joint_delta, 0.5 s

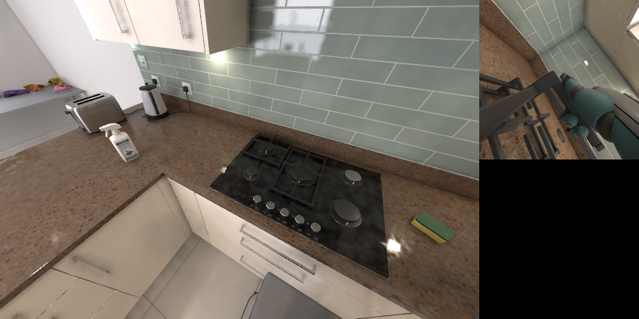R joints 30 13 -17 113 -112 21 116, 377 -434 141, 5 -50 -86, 44 -77 47, 0, tips 50 85 63, 18 42 67, 4 39 65. Torso joints 551. Base. Head 30 43. Camera 12 199 619, 63 37 -68, 50 -86 0

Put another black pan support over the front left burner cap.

R378404590607588603435500t504496504i500501498m500502498 B500500500
